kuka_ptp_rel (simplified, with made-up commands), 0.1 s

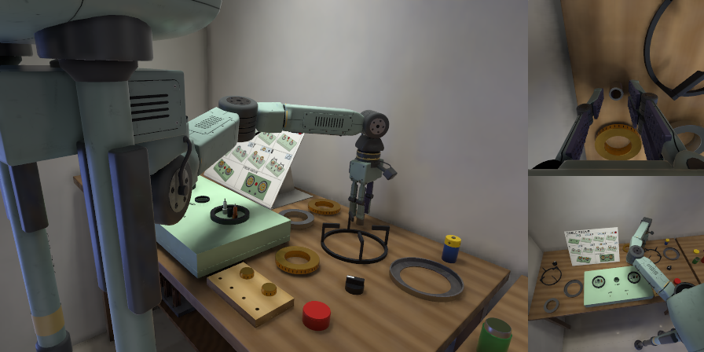R joints -25 99 98 71 79 86 57, 844 -113 48, 0 0 -100, -98 20 0, 37. Torso joints 618. Base. Camera -72 -451 445, 76 57 -31, 61 -79 3

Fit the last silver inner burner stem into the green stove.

PTP_REL {A1 -0.05, A2 -0.22, A3 0.16, A4 0.17, A5 0.18, A6 -0.27, A7 -0.11}
